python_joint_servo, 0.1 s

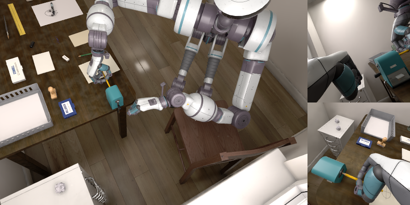R joints -12 72 56 125 77 -85 72, 510 -518 78, -10 48 -87, 64 -64 -43, 0, tips 25 44 133, 28 65 136, 9 55 83. L joints 79 11 -62 113 9 -46 41, 661 -320 86, 37 -58 -73, -52 52 -67, 0, tips 29 -54 100, 26 -60 154, 8 -54 93. Torso joints 271. Camera 1122 -162 1147, -47 -5 -88, -29 95 10
right.servo_j([-0.212, 1.249, 0.977, 2.181, 1.351, -1.481, 1.264])
right.gripper.move(0.000)
right.move_thumb(0.025, 0.044, 0.133)
right.move_index(0.028, 0.065, 0.136)
right.move_middle(0.009, 0.055, 0.083)
left.servo_j([1.374, 0.193, -1.081, 1.971, 0.157, -0.800, 0.714])
left.gripper.move(0.000)
left.move_thumb(0.029, -0.054, 0.100)
left.move_index(0.026, -0.060, 0.154)
left.move_middle(0.008, -0.054, 0.093)
torso.move(0.271)

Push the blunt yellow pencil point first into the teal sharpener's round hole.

right.servo_j([-0.210, 1.266, 0.965, 2.180, 1.351, -1.470, 1.280])
right.move_thumb(0.026, 0.046, 0.132)
right.move_index(0.028, 0.063, 0.135)
right.move_middle(0.009, 0.055, 0.082)
left.move_thumb(0.029, -0.055, 0.100)
left.move_index(0.026, -0.059, 0.154)
left.move_middle(0.008, -0.054, 0.094)
